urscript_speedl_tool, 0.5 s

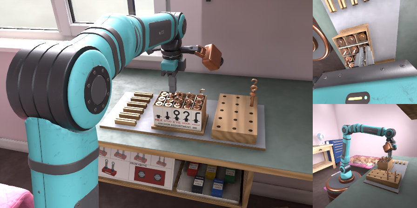R 28 481 876, 0 100 0, 30 0 95, 6. Base. Camera 613, -3 53 85, 100 6 0

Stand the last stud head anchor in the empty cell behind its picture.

speedl(in_tool([-0.001, 0.000, 0.001, 0.00, 0.00, 0.00]), a=5)
rq_move(203)
set_base([0.000, 0.000, 0.000])
